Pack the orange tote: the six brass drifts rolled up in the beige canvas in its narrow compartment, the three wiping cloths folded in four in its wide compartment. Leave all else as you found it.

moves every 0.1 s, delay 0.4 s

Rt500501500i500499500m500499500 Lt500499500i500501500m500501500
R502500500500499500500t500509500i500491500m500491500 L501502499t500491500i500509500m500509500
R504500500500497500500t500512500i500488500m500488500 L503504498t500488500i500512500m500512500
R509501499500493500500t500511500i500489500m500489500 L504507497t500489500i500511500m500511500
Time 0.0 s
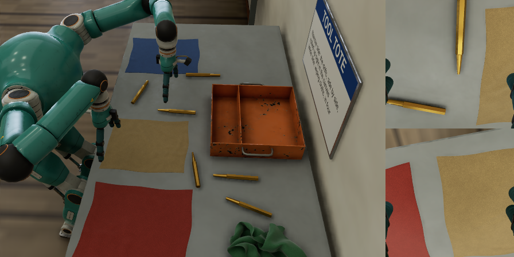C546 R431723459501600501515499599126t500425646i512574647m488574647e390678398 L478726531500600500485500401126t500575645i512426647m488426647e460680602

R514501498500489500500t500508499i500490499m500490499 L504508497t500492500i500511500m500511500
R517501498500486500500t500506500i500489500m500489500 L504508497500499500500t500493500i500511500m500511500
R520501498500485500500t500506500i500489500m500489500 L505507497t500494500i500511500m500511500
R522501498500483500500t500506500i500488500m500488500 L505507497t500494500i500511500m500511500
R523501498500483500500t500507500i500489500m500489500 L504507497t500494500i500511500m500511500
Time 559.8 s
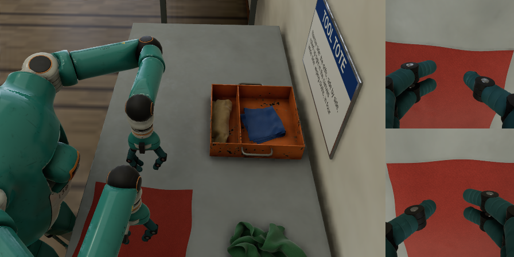C546 R462724374500600500400500506030t500476645i512523647m488523646e440675303 L465725434501600500600499494030t500524646i512477647m488477647e463673508

hold
hold
hold
R499503500 L500504499
R498507499 L499507499
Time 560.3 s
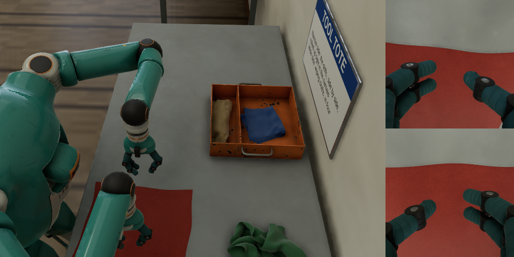C546 R458728373500600500400500506030t500476645i512523647m488523646e439677302 L462729434500600500600500494030t500524646i512477647m488477647e463675508

R496512498 L498512498500501501500
R495515497500501500500 L498515497
R494520496500502500500 L497520496500501500500
R493523496 L496523496500502499500
R493523496500501500500 L496524497
R494522496 L498522497500501500500
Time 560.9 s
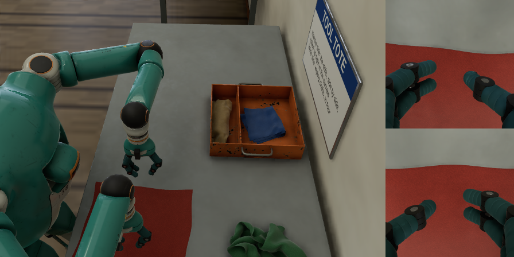C546 R457731373500600500400500506030t500476645i512523647m488523646e438678301 L461732433500600500600500494030t500524646i512477647m488477647e463677508

R496521497500501500500 L498521498e499509498
R498518499 L499518499
R499515500 L500515500
R500513500 L500512500
R500509500 L500509500
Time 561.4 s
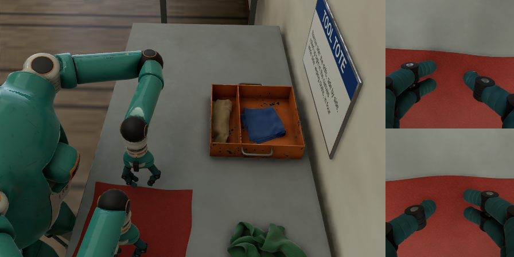C546 R454743371500600500400500508030t500476645i512523647m488523646e435684299 L460743432500600500600500491030t500524646i512477647m488477647e464684506

R500507500 L500507500
hold
hold
hold
Rt500505500i500496500m500496500 Lt500495500i500505500m500505500
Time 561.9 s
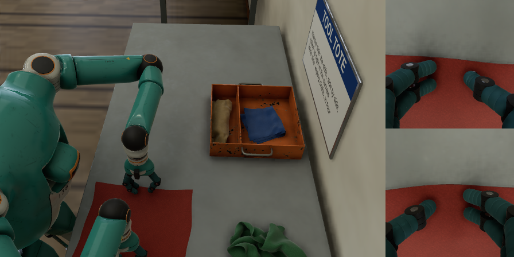C546 R454750370500600500400500509030t500476645i512523647m488523646e434688299 L460751431500600500600500491030t500524646i512477647m488477647e463688505

hold
Rt500505500i500496500m500496500 Lt500495500m500505500
Rt500505500i500496500m500496500 Lt500495500i500504500m500505500
Rt500505500i500496500m500496500 Lt500496500i500504500m500505500
Rt500505500 Lt500496500i500504500m500505500
Rt500505500i500496500m500496500 Lt500496500i500504500m500505500
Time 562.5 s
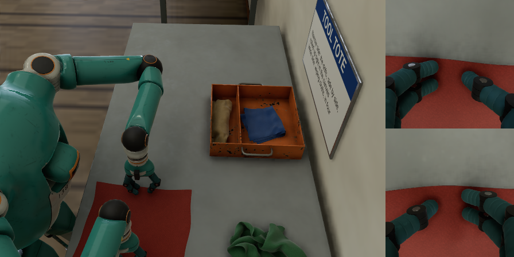C546 R454751370500600500400500509024t500479645i512520646m488521646e433688299 L460752431500600500600500491024t500521645i512480646m488480647e463688505

Rt500505500 Lt500496500i500504500m500505500
Rt500505500i500496500m500496500 Lt500496500i500504500m500505500
Rt500505500i500496501m500496501 Lt500496500i500504500m500505500
Rt500505500 Lt500496500i500504500m500505500
Rt500505500i500496500m500496500 Lt500496501i500504501m500505500
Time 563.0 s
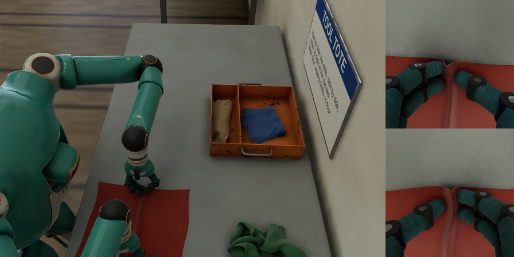C546 R454751370500600500400500509012t500486645i512515646m488516646e434688299 L460752431500600500600500491011t500515645i512486646m488487647e463688505

Rt500505500i500495500m500495500 Lt500496501i500504501m500505500
Rt500505500i500495500m500495500 Lt500496500i500505500m500505500
Rt500501500i500495500m500495500 Lt500500499i500506499m500506499
Rt500501499i500496499m500499499 Li500507499
Rt500514493i500489495m500489495 Lt500500499i500507499
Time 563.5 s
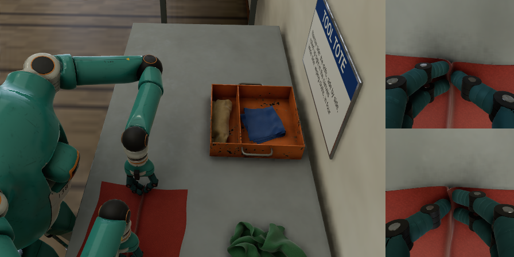C546 R453751370500600500400500509000t500493646i512510647m488511647e433688299 L460752431500600500600500491000t500510645i512491646m488493647e463688505

Rt500526485i500481490m500481490 Lt500491497i500505497m500506497
Rt500533478i500475486m500474486 Lt500479490i500513493m500515492
Lt500470482i500521487m500523486
Lt500469480i500522487m500524485
hold
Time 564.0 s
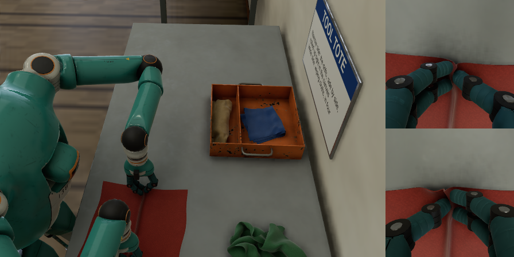C546 R454751370500600500400500509000t500493646i512508647m488509647e433688299 L459751431500600500600500491000t500512646i512496647m488496647e463688505

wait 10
R500499499 L499499500
R500496499 L499496500
R500492499 L500492500
R500489500 L501489501
R500486501 L500486502
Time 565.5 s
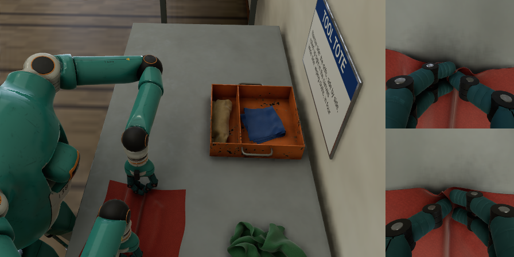C546 R454751370500600500400500509000t500494646i512508647m488509647e434688299 L460752431500600500600500491000t500507645i512498645m488498646e463688505

R500484502 L500484503
R501482503 L500481504
R501480505500499500500 L499479505
R501477506 L499478506500499500500
R502476506 L499477507
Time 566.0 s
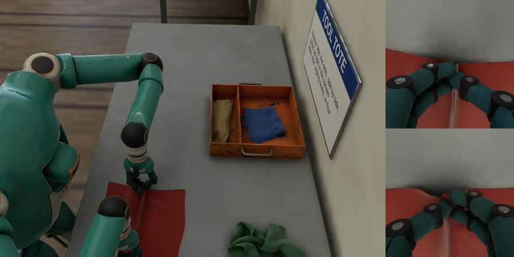C546 R454747370500600500400500509000t500495646i512507646m488508646e434686299 L460748431500600500600500491000t500507645i512498645m488498646e463686506

R502477507500499500500 L499477508500499500500
R502478508 L499477509
R502478509500499500500 L499478510500499501500
R503478510500498500500e511487510 L499479511500498501500
R503480511 L500480511
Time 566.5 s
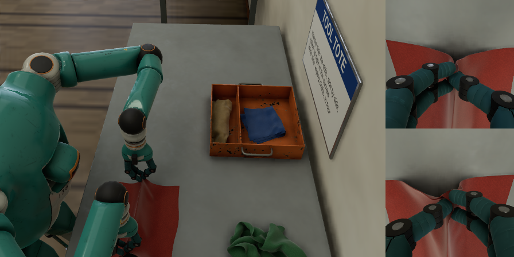C546 R454735373500600500400500508000t500495646i512507646m488508646e437680301 L459736434500600500600500492000t500507645i512498645m488498646e463679509

R503482511500499501500 L500482512501499500500e495485510
R503483511500499500500 L500484511501499500500
R502485510500499500500 L500485510500498500500
R502487509500499500500 L499487510
R502487508500499500500 L500487509
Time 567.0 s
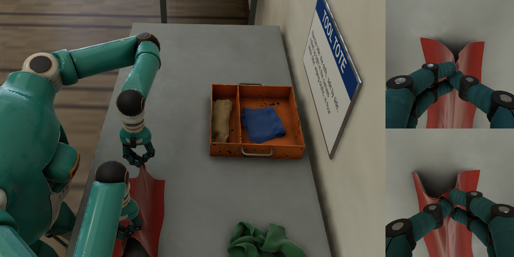C546 R455723378500600500400500505000t500495646i512507646m488508646e442675305 L459724439500600499600500495000t500507645i512498645m488498646e461672514

R502489507500499500500 L500489508501499500500
R501490506500499500500 L500490506
R501492505500499500500 L500492505
R502493505500499500500 L500493505500499500500
R501494504e502493504 L500494504
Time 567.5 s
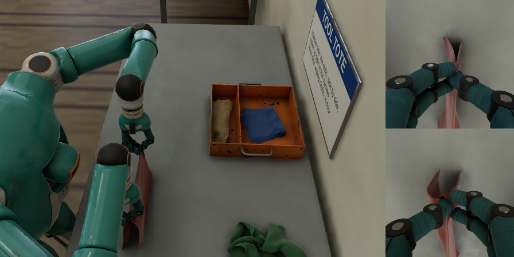C546 R457715384500600500400500504000t500495646i512507646m488508646e447671311 L458716445500600499600500497000t500507645i512498645m488498646e458666519

R500496503e501492503 L500495503
R500498501e500494502 L500497502
Re500498501 L500500501
hold
hold
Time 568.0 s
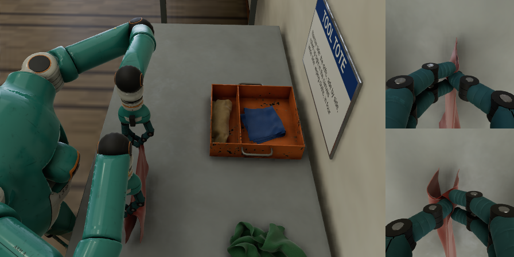C546 R457711386500600500400500502000t500495646i512507646m488508646e449668314 L458712447500600500600500498000t500507645i512498645m488498646e456664521

hold
hold
hold
hold
hold
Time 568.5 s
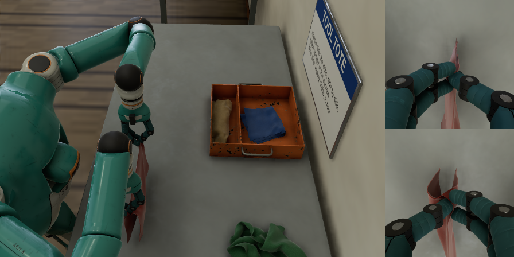C546 R457710387500600500400500502000t500495646i512507646m488508646e449667314 L458711448500600500600500498000t500507645i512498645m488498646e456663522

hold
hold
hold
hold
R503500500 L503501500
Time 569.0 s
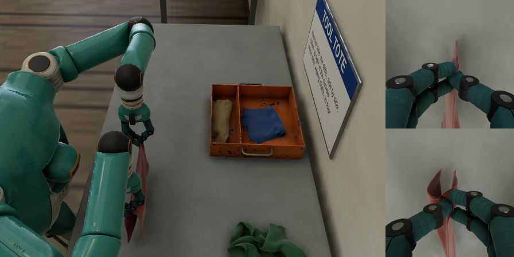C546 R457710387500600500400500502000t500495646i512507646m488508646e449667314 L458711448500600500600500498000t500507645i512498645m488498646e456663522

R507501500 L506502500
R510504499500500501500 L510503500500500501500
R512506499 L513506500500500502500
R515510500500500502500 L515510500500500503500
R517513500500500504500 L517513500500500503500
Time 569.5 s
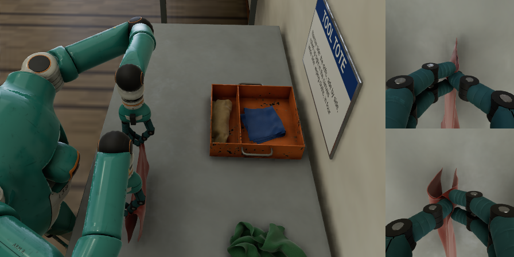C546 R458710387500600500400500502000t500495646i512507646m488508646e449667314 L459711448500600500600500498000t500507645i512498645m488498646e456664521

R519516499500500505500 L519515500500500504500
R520517499500500505500 L520517500500500505500
R521518500500500504500 L521518500500500504500
R522518500500500503500 L522518500500500504500
R521518500500500504500 L522517499500500504500
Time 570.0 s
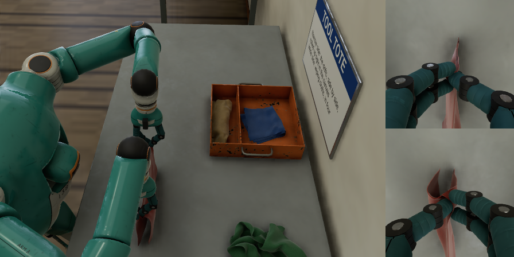C546 R465714387496600500400496502000t500495645i512507646m488508646e450670315 L466715448496600500600504498000t500507645i512498645m488498646e457667521

R521517499500500504500 L522517499500500504500
R521517499500500504500 L521518500500500503500
R521518500500500504500 L521518500500500503500
R521518500500500504500 L521517500500500504500
R521518499500500504500 L521518500500500505500
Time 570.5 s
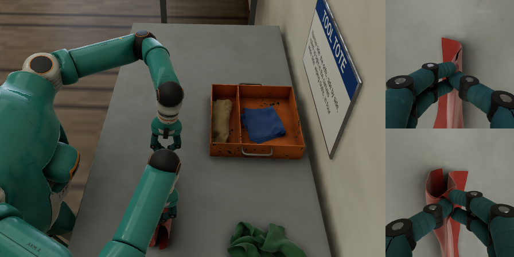C546 R477725387486599500401486502000t500495645i512507646m488508646e453677319 L478725447487599500599513498000t500507645i512498645m488498646e459673517

R521518499500500505500 L521518499500500505500
R520518500500500505500 L521518499500500505500
R519518500500500505500 L520518500501500505500
R519517500500500505500 L519517500501500505500
R517515500500500504500 L517515499500500504500
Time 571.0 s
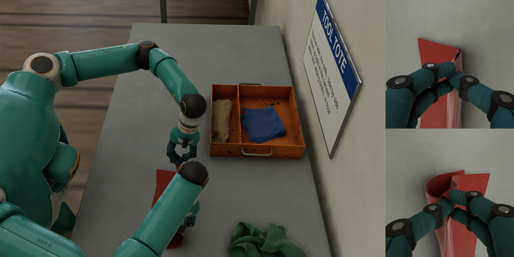C546 R488734386478598500402478502000t500495645i512507646m488508646e456682325 L489735447478598500598522498000t500507645i512498645m488498646e462679511

R516513500500500504500 L516514499500500504500
R514512500500500504500 L514513500500500504500
R512511500500500503500 L512511500500500503500
R510509500500500502500 L510509500500500502500
R508507500500500502500 L508507500500500502500
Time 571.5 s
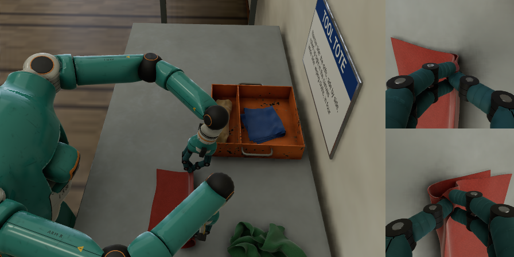C546 R498743386468595501405468502000t500495645i512507646m488508646e460686336 L499743447469595500595531498000t500507645i512498645m488498646e465684501

R506506500 L507506500
R505505500500500501500 L505504500501500501500
hold
L501501500
hold
